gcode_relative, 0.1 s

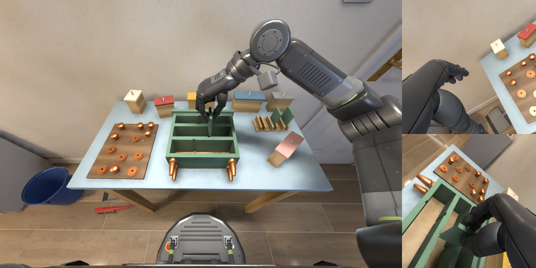R 428 -27 172, 0 0 -100, 0 100 0, 2, tips 15 37 124, 25 55 125, 6 55 125, -10 43 56, -21 38 53. L 329 419 367, 0 0 -100, -100 0 0, 96, tips 15 12 123, 21 -106 124, 4 -106 125, -13 -107 122, -28 -104 102. Base. Head 0 46. Camera 133 2 468, 60 0 -80, 0 -100 0

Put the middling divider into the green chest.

T1 G91 G1 X0.3 Y0.1 Z-1.9 A0.2 B0.0 C-1.0 S0.0
